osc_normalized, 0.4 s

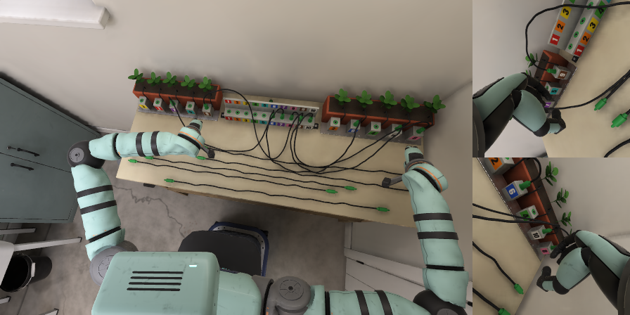R 524 -573 149, 2 -37 -93, 100 -1 3, 10, tips 15 23 90, 15 55 91, 6 36 62. L 521 151 150, -7 37 -93, -100 0 7, 10, tips 15 -23 91, 15 -56 91, 5 -36 63. Base. Camera 250 -140 940, 25 15 -96, 18 -98 -10

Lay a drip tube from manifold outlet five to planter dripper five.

[-0.079, -0.187, -0.010, 0.043, -0.079, 0.025, 0.75, 0.000, 0.000, 0.000, 0.000, 0.000, 0.000, 0.000, 0.000, 0.000, -0.038, 0.005, 0.007, -0.002, -0.029, -0.028, 0.74, 0.000, 0.000, 0.000, 0.000, 0.000, 0.000, 0.000, 0.000, 0.000, 0.000, 0.000, 0.000]
